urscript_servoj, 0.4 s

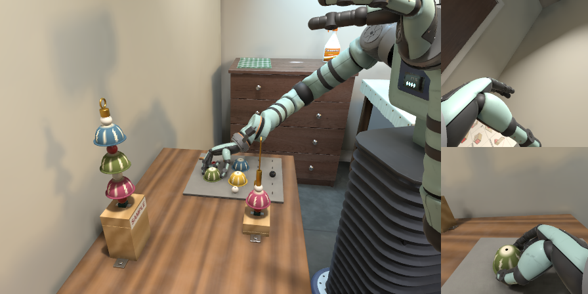R joints 36 40 -45 91 16 -42 127, 601 -143 20, 39 67 -63, 87 -50 0, 28, tips 13 11 105, 13 67 105, 6 37 62. L joints 44 18 18 131 19 -81 105, 546 314 475, 94 -35 1, -33 -88 -34, 81, tips 13 10 103, 18 -89 104, 3 -90 105. Torso joints 234. Base. Camera 690 601 483, -13 -88 -45, -99 16 -1
servoj([0.6364, 0.7053, -0.7826, 1.5854, 0.2804, -0.7280, 2.2127]) # right
rq_move(165) # right
set_thumb([0.013, 0.011, 0.105]) # right
set_index([0.013, 0.067, 0.105]) # right
set_middle([0.006, 0.037, 0.062]) # right
servoj([0.7641, 0.3175, 0.3116, 2.2950, 0.3397, -1.4144, 1.8305]) # left
rq_move(0) # left
set_thumb([0.013, 0.010, 0.103]) # left
set_index([0.018, -0.089, 0.104]) # left
set_middle([0.003, -0.090, 0.105]) # left
set_torso([0.234])
set_base([0.000, 0.000, 0.0000])

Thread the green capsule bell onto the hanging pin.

servoj([0.6501, 0.7296, -0.7705, 1.6444, 0.3382, -0.7898, 2.2124]) # right
rq_move(215) # right
set_thumb([0.013, 0.020, 0.104]) # right
set_index([0.014, 0.058, 0.104]) # right
set_middle([0.006, 0.037, 0.057]) # right
servoj([0.7637, 0.3175, 0.3117, 2.2955, 0.3393, -1.4134, 1.8305]) # left
set_middle([0.003, -0.089, 0.105]) # left
set_base([0.000, 0.000, -0.0005])
